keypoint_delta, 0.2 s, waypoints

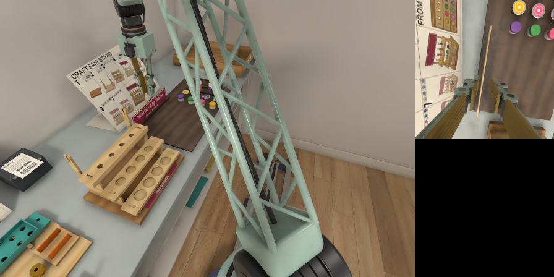R -279 493 837, 0 100 -2, 93 -1 -37, 28. Base. Head -38 44. Camera 1443, 0 70 72, 100 0 0

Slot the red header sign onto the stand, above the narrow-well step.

R500504498500500504500500504 B500500500
